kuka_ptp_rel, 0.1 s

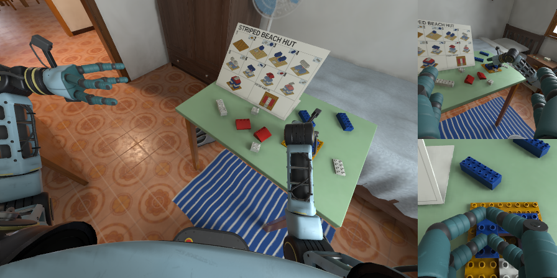R joints 7 0 -4 112 -31 -79 126, 547 -310 774, 61 -46 -64, -61 -80 -1, 0, tips 19 -7 129, 19 4 128, -19 6 127, -19 -6 127. L joints 11 42 27 107 -58 89 -126, 430 282 1030, 29 -95 -13, -93 -31 21, 112, tips 19 66 131, 19 -66 131, -19 -66 131, -19 66 131. Torso joints 570. Base. Camera 121 12 1261, 58 7 -81, 12 -99 0

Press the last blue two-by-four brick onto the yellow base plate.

R: PTP_REL {A1 0.23, A2 -0.14, A3 -0.04, A4 0.50, A5 -0.10, A6 -0.58, A7 -0.40}
R: SET_thumb({thumb_x 0.0, thumb_y -3.7, thumb_z 1.8})
R: SET_index({index_x 0.0, index_y 4.8, index_z 2.4})
R: SET_middle({middle_x 0.0, middle_y 5.0, middle_z 2.5})
R: SET_ring({ring_x 0.0, ring_y -5.0, ring_z 2.5})
L: PTP_REL {A1 -0.14, A2 -0.04, A3 0.21, A4 0.02, A5 0.08, A6 0.11, A7 -0.05}
